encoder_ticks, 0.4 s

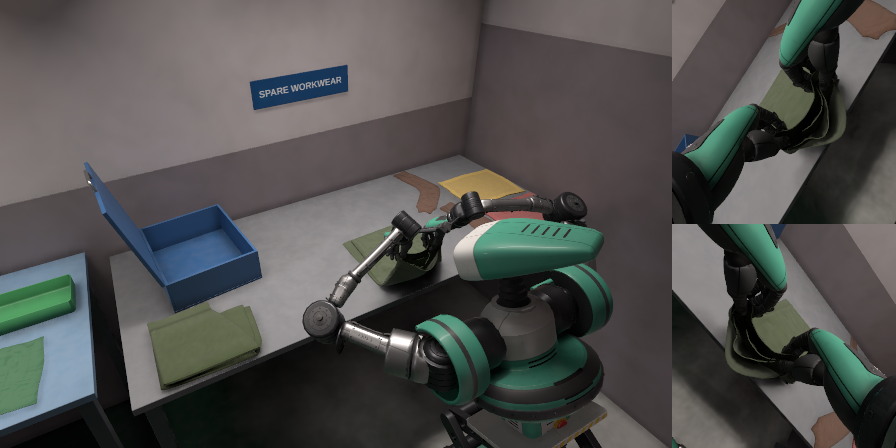R joints 132 44 -80 122 -96 87 -119, 482 -55 162, 0 -4 -100, 95 31 -1, 0, tips 16 55 122, 21 70 126, 4 67 125, -12 62 122, -27 65 109. L joints 110 43 -57 122 77 -96 46, 490 67 161, 1 3 -100, -89 46 1, 0, tips 17 -56 122, 21 -70 125, 4 -62 125, -12 -60 122, -27 -62 109. Torso joints 91. Base. Camera -385 707 1003, 75 -36 -55, -46 -89 -4
3555,2552,1140,3439,960,3042,693,0,16,55,122,21,70,126,4,67,125,-12,62,122,-27,65,109,3297,2536,1400,3433,2928,961,2574,0,17,-56,122,21,-70,125,4,-62,125,-12,-60,122,-27,-62,109,91,0,0,2048

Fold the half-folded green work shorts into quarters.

3544,2509,1129,3312,942,3016,612,0,19,79,108,20,51,120,4,60,123,-12,63,122,-27,65,109,3307,2500,1390,3311,2899,979,2496,0,19,-78,109,20,-52,120,4,-54,121,-12,-60,122,-27,-62,110,91,0,0,2048
